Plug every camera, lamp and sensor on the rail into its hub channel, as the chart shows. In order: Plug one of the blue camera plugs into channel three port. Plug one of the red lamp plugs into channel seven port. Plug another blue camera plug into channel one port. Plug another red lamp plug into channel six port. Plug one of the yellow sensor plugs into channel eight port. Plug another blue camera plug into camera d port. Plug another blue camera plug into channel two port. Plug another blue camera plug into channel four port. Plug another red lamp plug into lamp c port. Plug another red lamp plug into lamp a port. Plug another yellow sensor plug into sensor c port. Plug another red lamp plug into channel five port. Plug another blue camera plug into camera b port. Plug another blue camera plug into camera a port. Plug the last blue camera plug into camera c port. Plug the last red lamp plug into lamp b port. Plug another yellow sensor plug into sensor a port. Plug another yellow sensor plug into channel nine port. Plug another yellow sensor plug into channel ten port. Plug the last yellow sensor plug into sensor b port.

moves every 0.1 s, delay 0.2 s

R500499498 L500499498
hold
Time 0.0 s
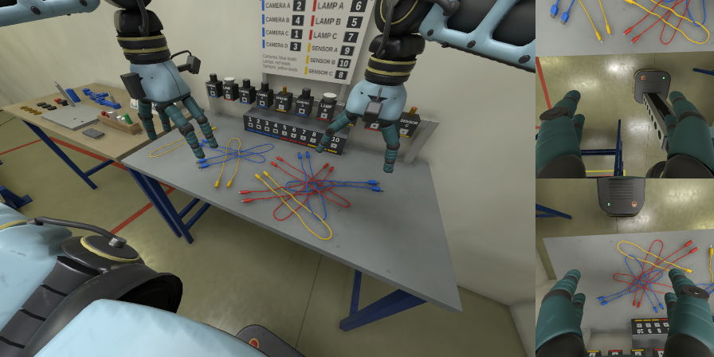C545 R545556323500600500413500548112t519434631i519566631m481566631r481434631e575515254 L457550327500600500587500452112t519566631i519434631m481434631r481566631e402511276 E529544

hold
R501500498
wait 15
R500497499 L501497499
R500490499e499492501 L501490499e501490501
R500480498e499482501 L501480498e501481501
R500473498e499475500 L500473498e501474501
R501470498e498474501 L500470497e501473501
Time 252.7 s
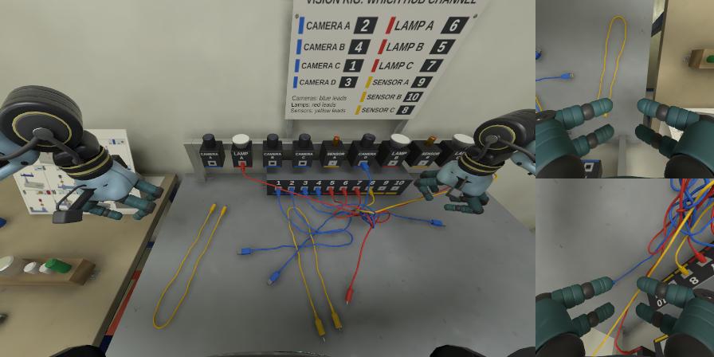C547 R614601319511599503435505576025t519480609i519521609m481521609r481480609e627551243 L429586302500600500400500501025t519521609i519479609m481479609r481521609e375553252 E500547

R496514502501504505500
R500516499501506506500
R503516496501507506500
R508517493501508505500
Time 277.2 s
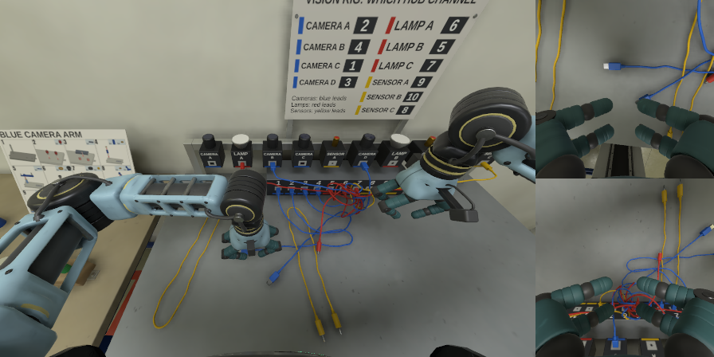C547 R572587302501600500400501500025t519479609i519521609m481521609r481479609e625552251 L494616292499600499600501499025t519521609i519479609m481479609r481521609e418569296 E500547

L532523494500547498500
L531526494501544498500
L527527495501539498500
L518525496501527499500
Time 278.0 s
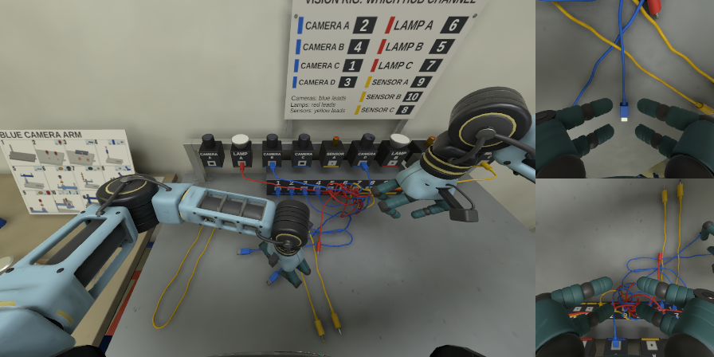C547 R572587302500600500400500500025t519479609i519521609m481521609r481479609e625552251 L511632289499600500566500425025t519521609i519479609m481479609r481521609e435574298 E500547

hold
hold
hold
hold
R498499499
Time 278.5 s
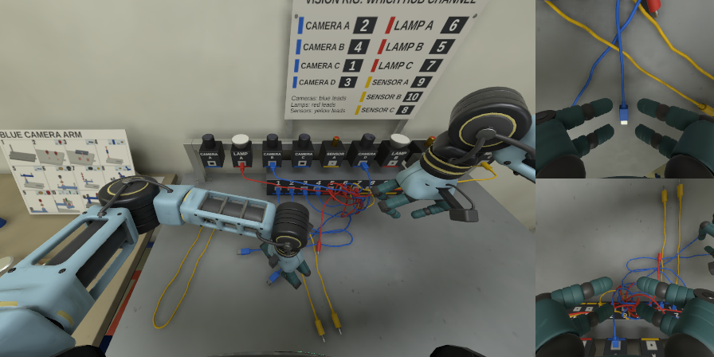C547 R572587302500600500400500500025t519479609i519521609m481521609r481479609e625552251 L511633289500600500566500425025t519521609i519479609m481479609r481521609e435574298 E500547

R497499499 L498500499
hold
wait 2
L497511499500499500500
L496522499500497500500
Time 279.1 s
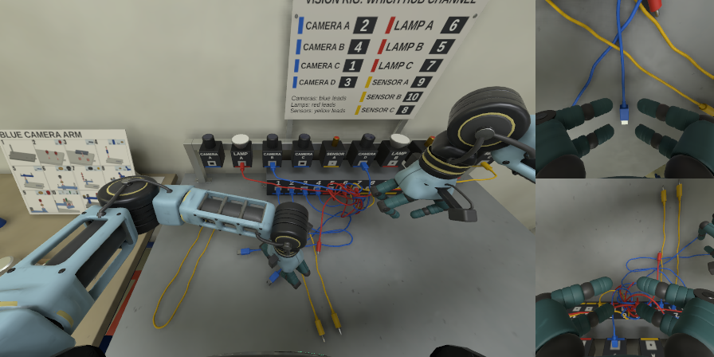C547 R572587302500600500400500500025t519479609i519521609m481521609r481479609e625552251 L511633289500600500566500425025t519521609i519479609m481479609r481521609e435574298 E500547

L495531499
L496532500501498499500
L497526499
L498517499
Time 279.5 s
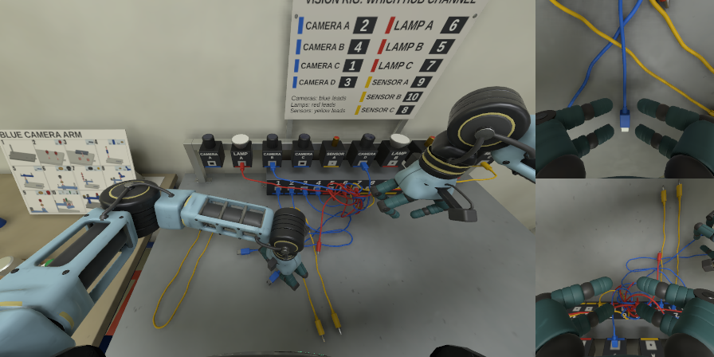C547 R572586302500600500400500500025t519479609i519521609m481521609r481479609e625552251 L510641289500600499568500427025t519521609i519479609m481479609r481521609e434578297 E500547

L499509499
hold
hold
hold
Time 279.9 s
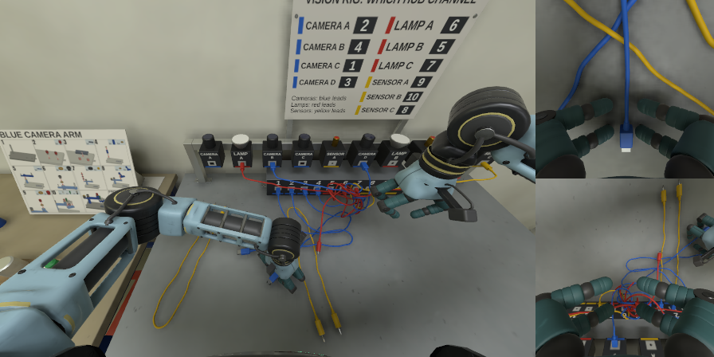C547 R572586302500600500400500500025t519479609i519521609m481521609r481479609e625552251 L509647289500600500568500427025t519521609i519479609m481479609r481520609e434580296 E500547

Lt500495501i500504501m500504501r500495501
hold
Li500505500m500504500
R499499499 Lt500495500i500505500m500505500r500495500
Lt500495500i500505500m500505500r500495500
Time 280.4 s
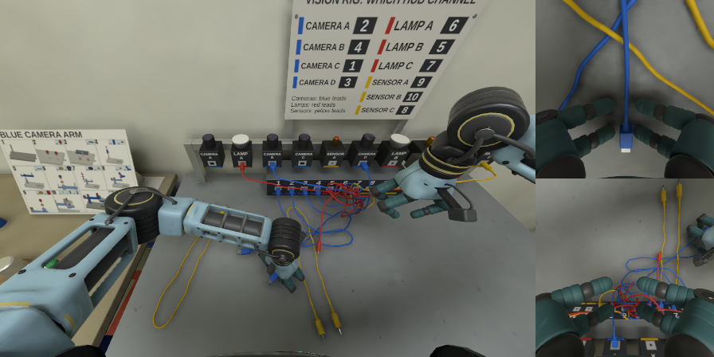C547 R572587302500600500400500500025t519479609i519521609m481521609r481479609e625552251 L510647289500600500568500427018t519517609i519482609m481482609r481516609e434580296 E500547

Lt500495500i500505500r500498500
Lt500495500i500505500m500499500r500501500
Lt500495500i500505500
Lt500495500i500505500
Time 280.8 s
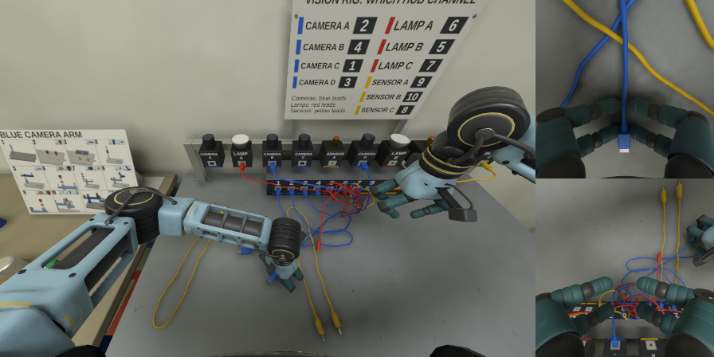C547 R572586302500600500400500500025t519479609i519521609m481521609r481479609e625552251 L510647289500600500568500427007t519511609i519488609m481485609r481514609e434580296 E500547

Lt500495501i500504501m500499501
Lt500498498i500504498m500504498r500496498
Lt500493494i500512491m500512492r500488492
Lt500489489i500518484m500519486r500482486
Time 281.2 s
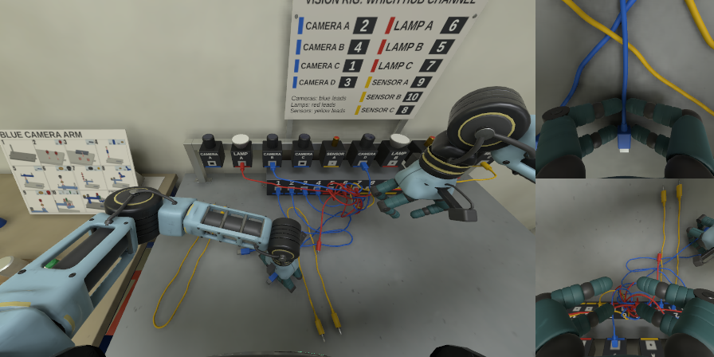C547 R572586302500600500400500500025t519479609i519521609m481521609r481479609e625552251 L510647289501600500568500427001t519507610i519490610m481484609r481515609e434580296 E500547

Lt500487489i500519483m500519485r500482485
Lt500488490
L499497499i500517485m500517486
L499493499
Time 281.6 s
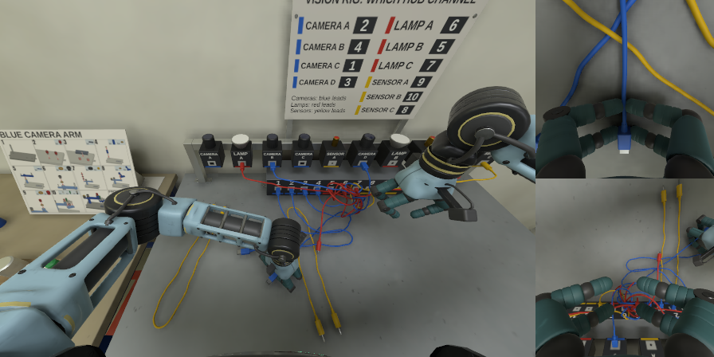C547 R572586302500600500400500500025t519479609i519521609m481521609r481479609e625552251 L510647289501600500568500427000t519507608i519492608m481487608r481513608e434580296 E500547

L499486500
L499481500
L499480499
L499482499
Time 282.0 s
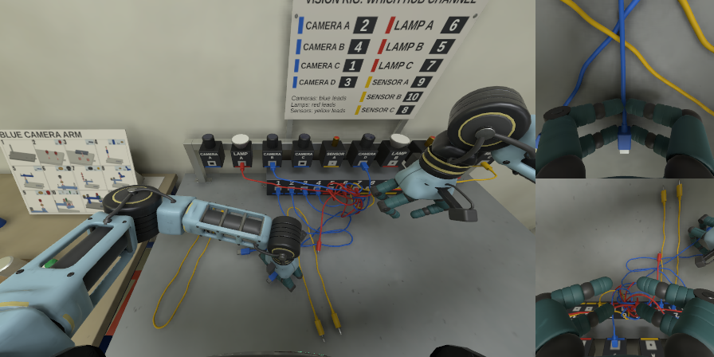C547 R572586302500600500400500500025t519479609i519521609m481521609r481479609e625552251 L510643289501600500568500427000t519507608i519492608m481487608r481513608e434578297 E500547

L499488499
hold
hold
hold
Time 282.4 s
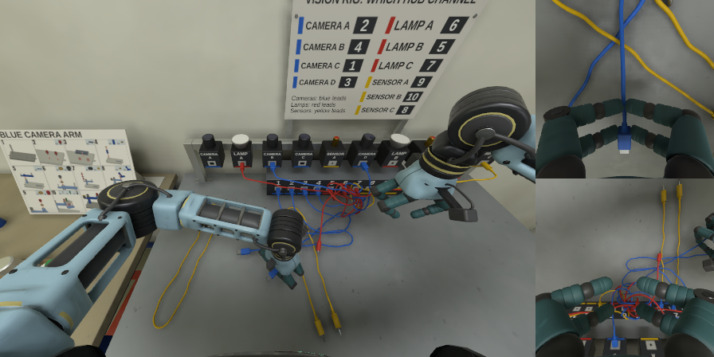C547 R572586302500600500400500500025t519479609i519521609m481521609r481479609e625552251 L509638289501600500568500427000t519507608i519492608m481487608r481513608e434576297 E500547

L495491502500492500500
L491481505499483500500
L485468510499471500500
L480458513499462501500
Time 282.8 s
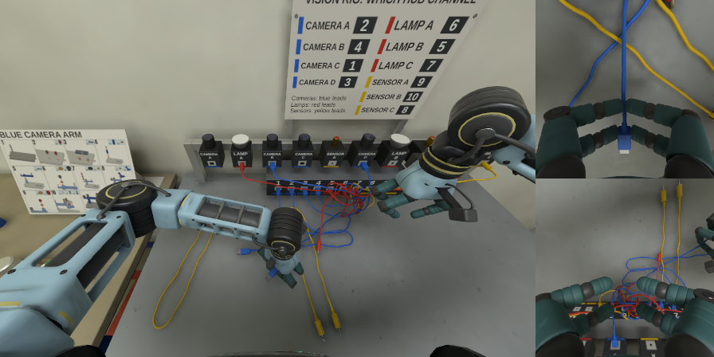C547 R572586302500600500400500500025t519479609i519521609m481521609r481479609e625552251 L508636290500600500574500433000t519507608i519492608m481487608r481513608e432575298 E500547

L478452515500457501500
L477452515500455501500
L477457516500454501500i500517485
L477464516499454501500
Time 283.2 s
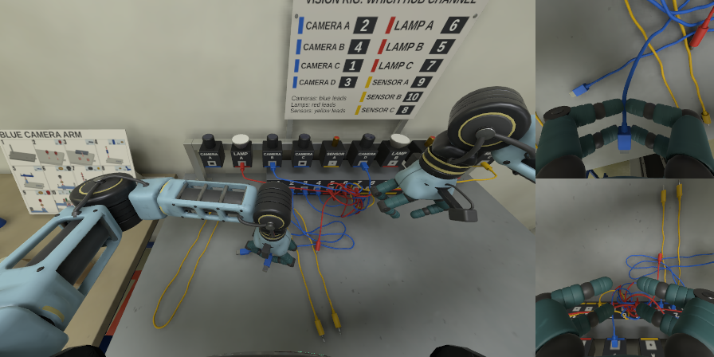C547 R572586302500600500400500500025t519479609i519521609m481521609r481479609e625552251 L501620296501600500597499477000t519507608i519492607m481487608r481512608e425570298 E500547

L477474516499454501500
L477482516499455501500
L477488516499455500500
L477489516500455500500
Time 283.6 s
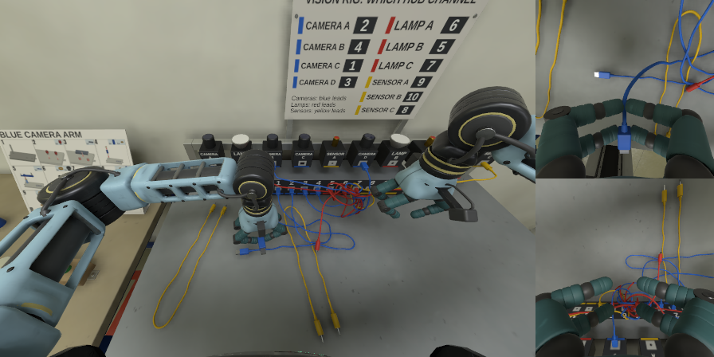C547 R572586302500600500400500500025t519479609i519521609m481521609r481479609e625552251 L493609301501600499594500533000t519507608i519492607m481487608r481512608e418566296 E500547

L477490515500455500500
L477490515500455501500
L477490516500455500500
L477491516500455500500
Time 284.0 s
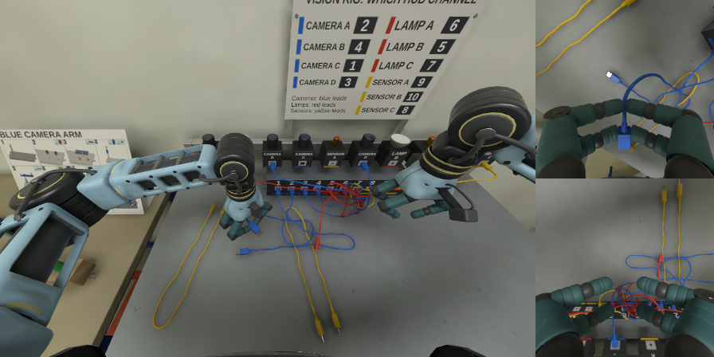C547 R572586302500600500400500500025t519479609i519521609m481521609r481479609e625552251 L486606307502600499562500578000t519507608i519492607m481487608r481512608e411565293 E500547

L477492515500455500500
L477492515499455500500
L477492515500455500500
L477492516500455500500
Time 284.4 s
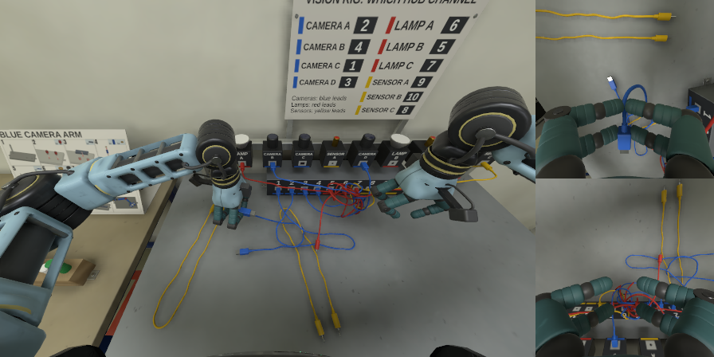C547 R572586302500600500400500500025t519479609i519521609m481521609r481479609e625552251 L478603313503600500511500599000t519507608i519492607m481487608r481512608e405564290 E500547

L477493515500455500500
L477493515500455500500
L477496515500455500500
L477500516501455501500
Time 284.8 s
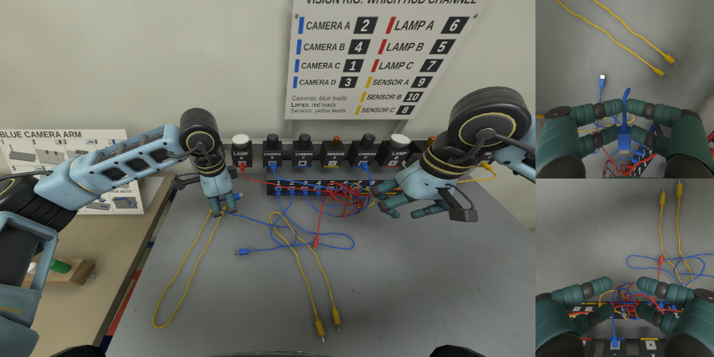C547 R572586302500600500400500500025t519479609i519521609m481521609r481479609e625552251 L470600319503600501456500590000t519507608i519492607m481487608r481512608e401563287 E500547

L477505515501455501500
L478509515501455500500
L478511515501455500500
L479512516500456500500
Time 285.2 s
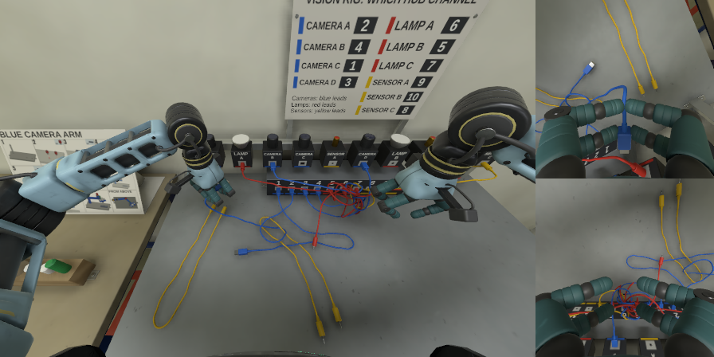C547 R572586302500600500400500500025t519479609i519521609m481521609r481479609e625552251 L462601326502600503415500552000t519507608i519492607m481487608r481512608e397564285 E500547

L481511520500463500500
L486509524501471500500i500515487
L492506522501483501500
L496503518t500490492
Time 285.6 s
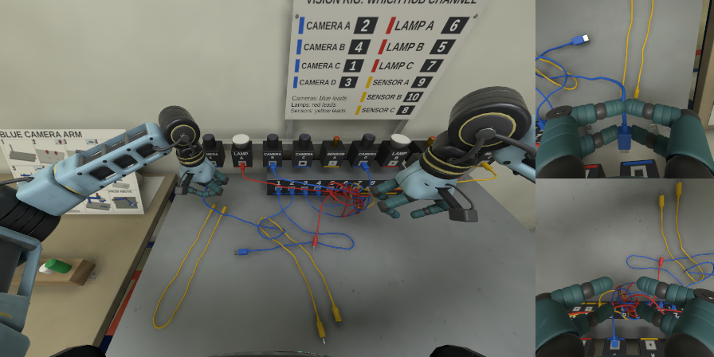C547 R572586302500600500400500500025t519479609i519521609m481521609r481479609e625552251 L455606333501600503400500507000t519506607i519494606m481487608r481512608e397565284 E500547

L499501510
L500500505
hold
hold
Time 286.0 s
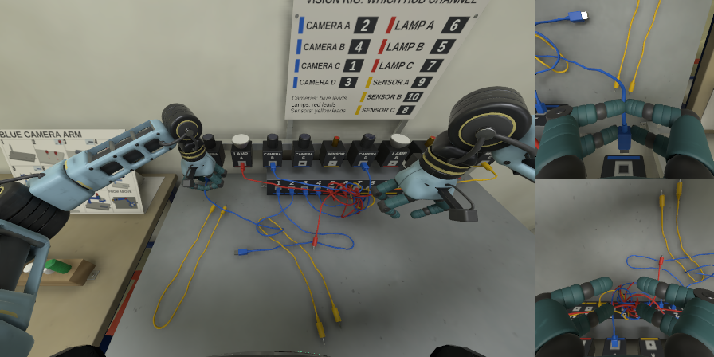C547 R572586302500600500400500500025t519479609i519521609m481521609r481479609e625552251 L454607338500600504400500500000t519506607i519494606m481487608r481512608e398565285 E500547

hold
L500496506
L500494512500500499500
L500494514
L500496513
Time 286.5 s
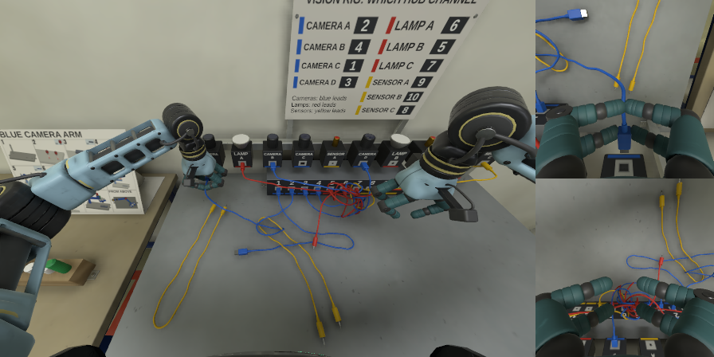C547 R572586302500600500400500500025t519479609i519521609m481521609r481479609e625552251 L454606340500600504400500501000t519506607i519494606m481487608r481512608e400565287 E500547

L500498510
L500499508
L499500507
L499500507
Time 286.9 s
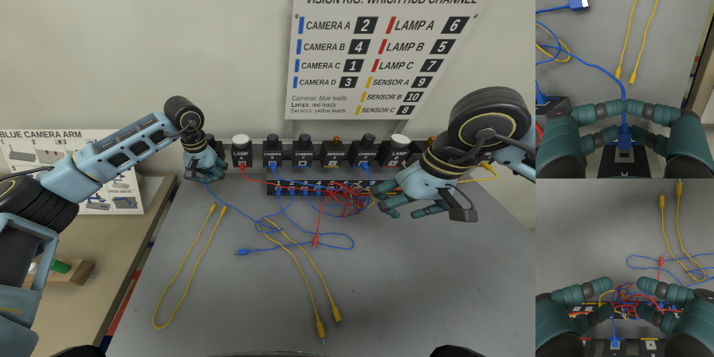C547 R572586302500600500400500500025t519479609i519521609m481521609r481479609e625552251 L455605344500600504400500501000t519506607i519494606m481487608r481512608e402564288 E500547

hold
hold
hold
hold
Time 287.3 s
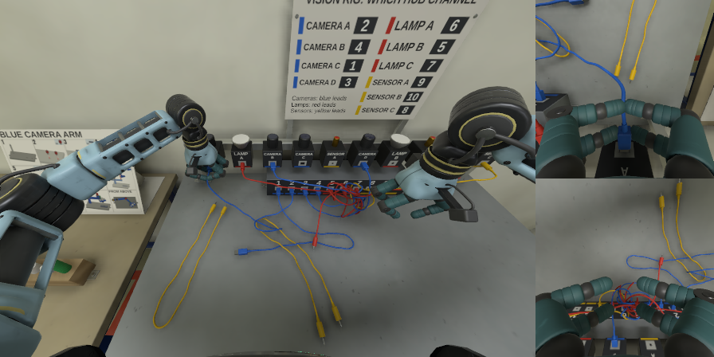C547 R572586302500600500400500500025t519479609i519521609m481521609r481479609e625552251 L455605347500600504400500501000t519506607i519494606m481487608r481512608e403564289 E500547

L500500503
L500500506
L499500510
L499500511
L499500510
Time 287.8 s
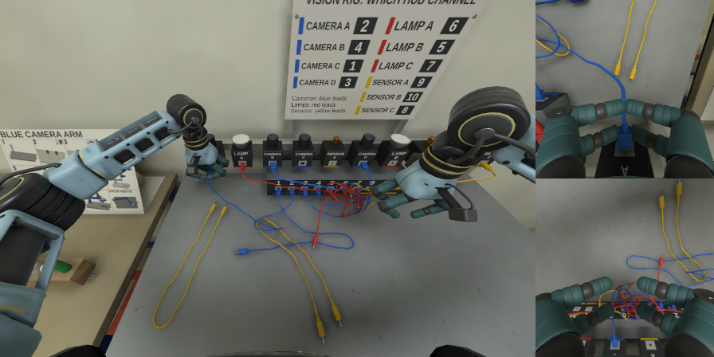C547 R572586302500600500400500500025t519479609i519521609m481521609r481479609e625552252 L455605348500600504400500501000t519506607i519494606m481487608r481512608e404564290 E500547

hold
hold
hold
L500500508
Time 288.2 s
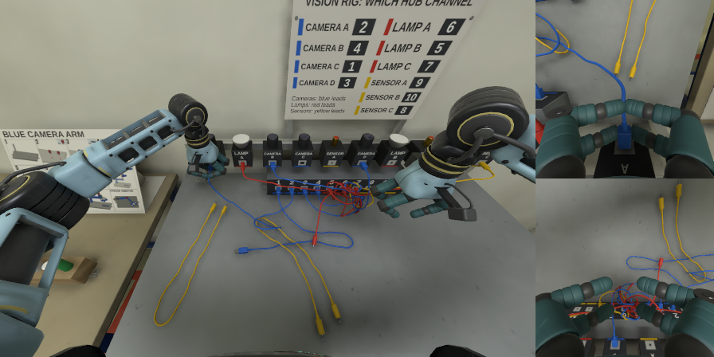C547 R572586303500600501400500500025t519479609i519521609m481521609r481479609e625552253 L455605350500600505400500501000t519506607i519494606m481487608r481512608e405564292 E500547

hold
L499499507
hold
hold
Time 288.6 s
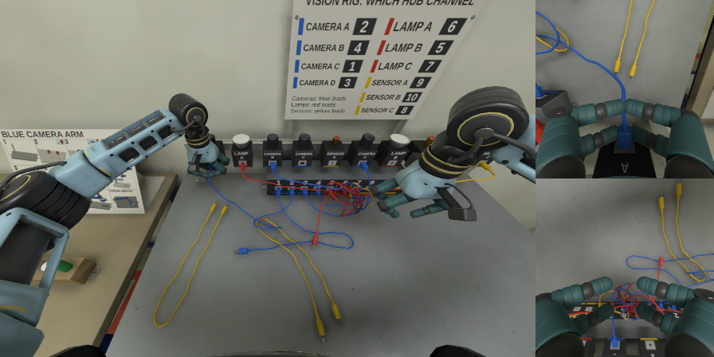C547 R572586303500600501400500500025t519479609i519521609m481521609r481479609e625552253 L455605351500600505400500501000t519506607i519494606m481487608r481513608e406564292 E500547

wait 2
L500499503t500491493i500513489m500516487r500484487
R498502502 L499498499t500500498i500504496m500508494r500492494
R488506502500494500500 L499489492t500510501i500491501m500497499r500503499
R475512500500486500500 L497479483t500512501i500486502m500493501r500508501
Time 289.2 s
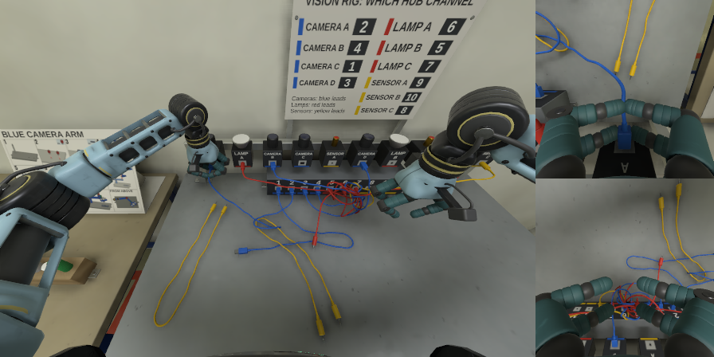C547 R572586303500600500400500500025t519479609i519521609m481521609r481479609e625552252 L455605350500600505400500501000t519506607i519494606m481487608r481513608e405564291 E500547

R458520498500476500500 L490469467499500500500t500514502i500485502m500492501r500508501
R444526496500468500500 L480466452t500508502i500491502e469488477
R435530496500463500500 L469472443498500500500t500503501i500496501m500497501r500503501e461483467
R432532498500461500500 L463479441497500500500e458484459
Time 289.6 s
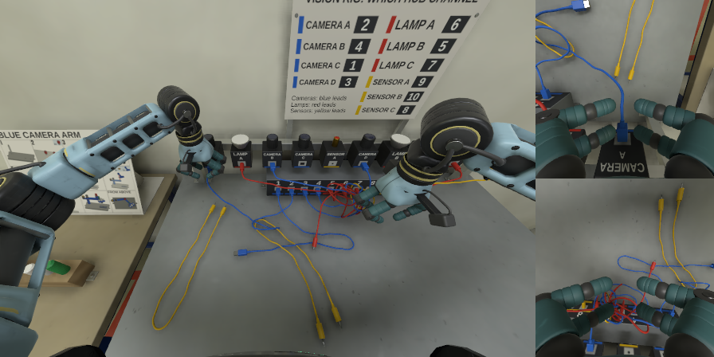C547 R559593302501600500403501475025t519479609i519521609m481521609r481479609e621554261 L451597339500600505400500501025t519521609i519480609m481480609r481520609e398561285 E500547

R432531499500461501500 L460484440m500501500r500499500e459487452
R431528500500460501500 L460486440496500500500m500501500r500499500
R430521499500459501500 L462486442
R428515498501458501500e440507544 L466487447
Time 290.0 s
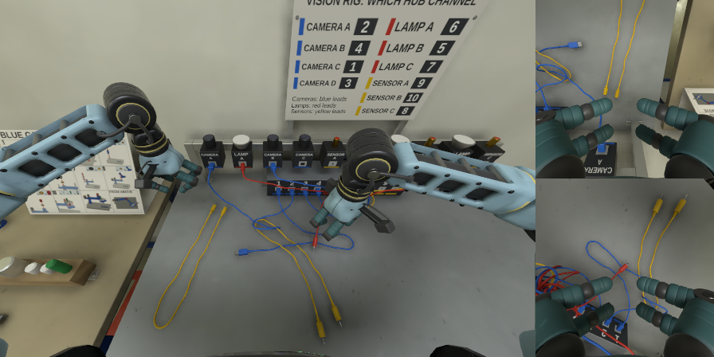C547 R536605302501600499426501433025t519479609i519521609m481521609r481479609e608558281 L439590319500600504400500500025t519521609i519479609m481479609r481521609e383557269 E500547

R427512498501458502500e435503538 L474490459497500500500
R428515499501459501500 L483493472
R435527500500462501500 L491496485
R444540500500467501500
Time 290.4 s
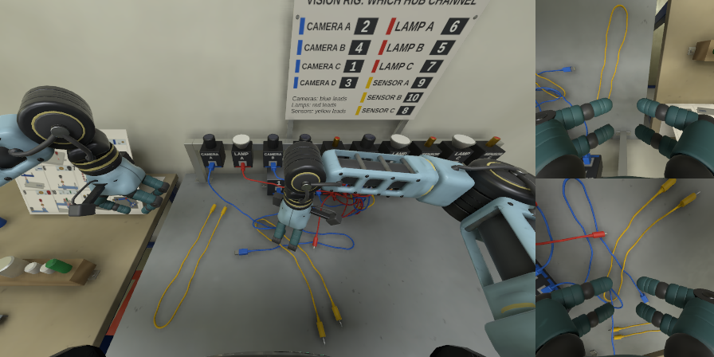C547 R510609303502600500469500405025t519479609i519521609m481521609r481479609e585560296 L429586304501600502400501501025t519521609i519479609m481479609r481520609e376554253 E500547

R456549499500473502500
R466550498501479502500
R479540498502487502500
R490528499502493501500
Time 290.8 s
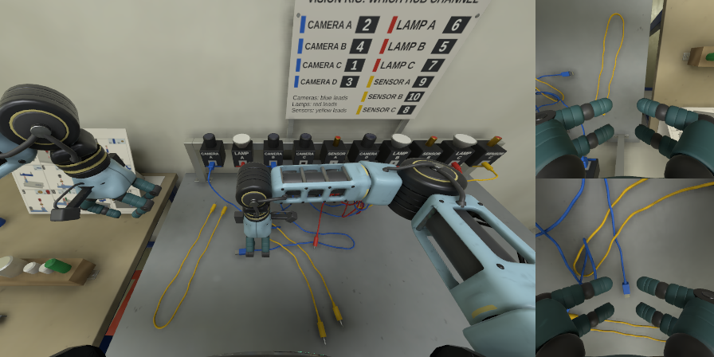C547 R492625302502600499504499400025t519479609i519521609m481521609r481479609e568566299 L428586303500600500400500501025t519521609i519479609m481479609r481520609e376554251 E500547

R497516500
hold
R501502500500500501500
hold
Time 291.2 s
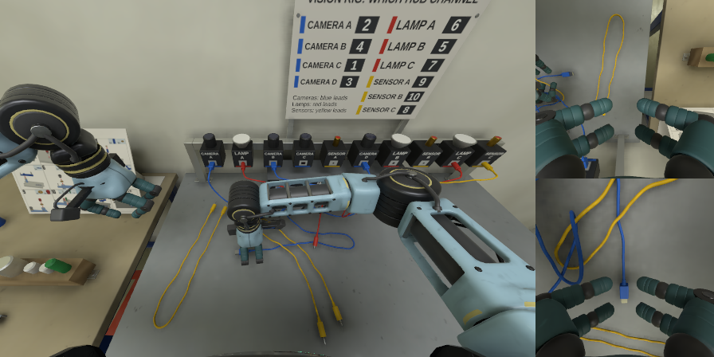C547 R489633302501600500510500401025t519479609i519521609m481521609r481479609e565570299 L428586303500600500400500501025t519521609i519479609m481479609r481520609e376554252 E500547

R501500499
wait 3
L502500499
R503500499 L503499499
hold
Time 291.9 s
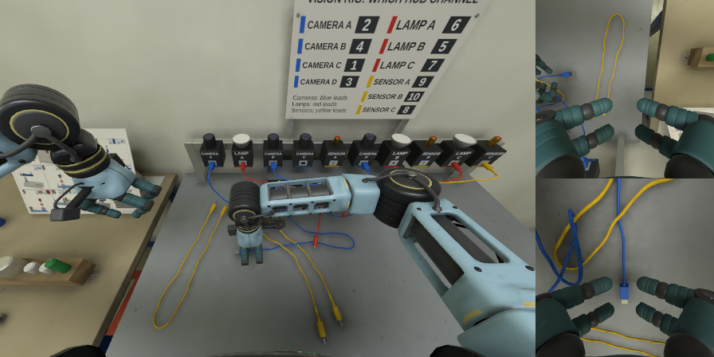C547 R489633302501600500510500401025t519479609i519521609m481521609r481479609e565570299 L428586303501600500400501501025t519521609i519479609m481479609r481520609e376554252 E500547

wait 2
R501499499
hold
R501500499
R499509499
R498520499
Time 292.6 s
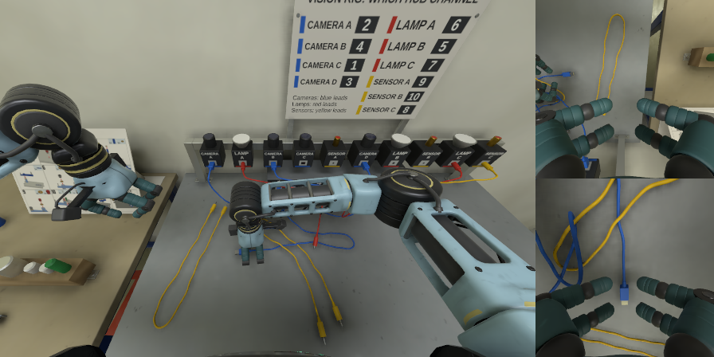C547 R490633302501600500510500401025t519479609i519521609m481521609r481479609e566570299 L428586303501600500400501501025t519521609i519479609m481479609r481520609e376554252 E500547

R498529499500499501500
R498531499
R499525499
R500517499
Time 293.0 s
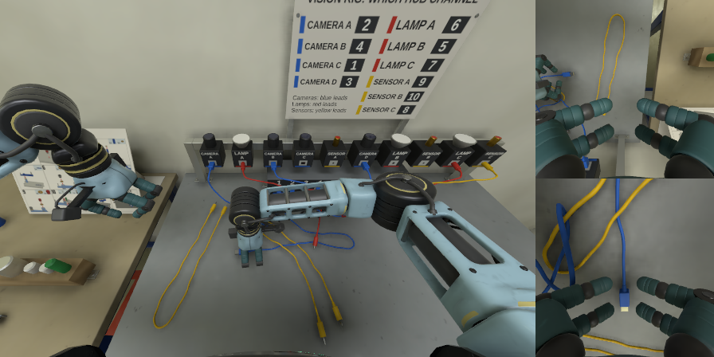C547 R489640302500600499511499401025t519479609i519521609m481521609r481479609e564574298 L428586303500600500400500501025t519521609i519479609m481479609r481520609e376554252 E500547

R501509499
R501504499
hold
Rm500499500
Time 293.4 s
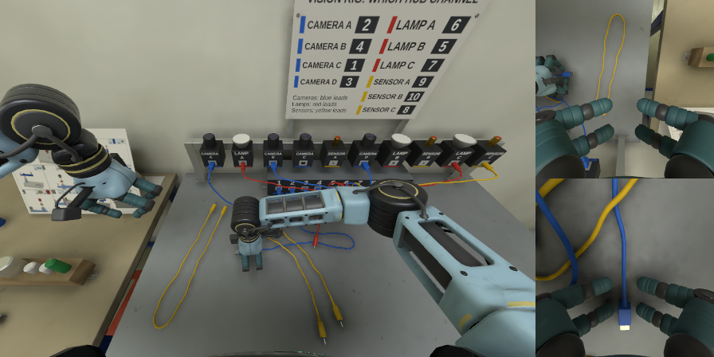C547 R488646302500600500511500401025t519479609i519521609m481521609r481479609e563576297 L428586303500600500400500501025t519521609i519479609m481479609r481520609e376554252 E500547

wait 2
R501501499t500505500i500495500m500495500r500505500
R501502499
Rt500505500i500495500m500495500r500505500
Rt500505500i500495500m500495500r500505500
Rt500504501i500496501m500496501r500504501 L502500499
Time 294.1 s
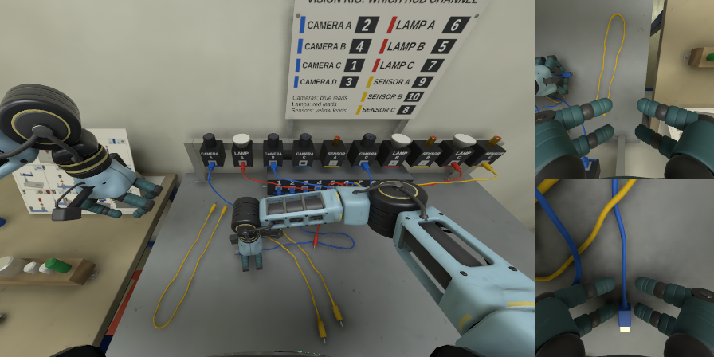C547 R488646303500600500511500401017t519484609i519517609m481517609r481483609e563576297 L428586303500600500400500501025t519521609i519479609m481479609r481520609e376554252 E500547

Rt500504501i500496501m500501501r500499501
Rt500505500i500495500
Rt500505500i500495500 L501499499
Rt500505500i500495500
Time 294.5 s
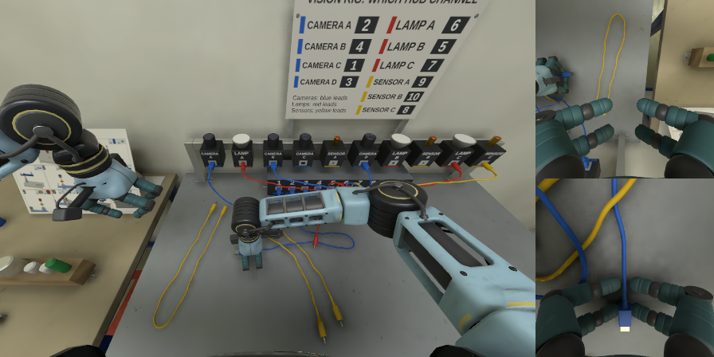C547 R488646303500600500511500401007t519489609i519512609m481515609r481485609e563576297 L428586303500600500400500501025t519521609i519479609m481479609r481520609e376554252 E500547

Rt500505500i500495500
Rt500503500i500495500
Rt500504497i500493495m500492496r500508496
Rt500509492i500486488m500485489r500515489
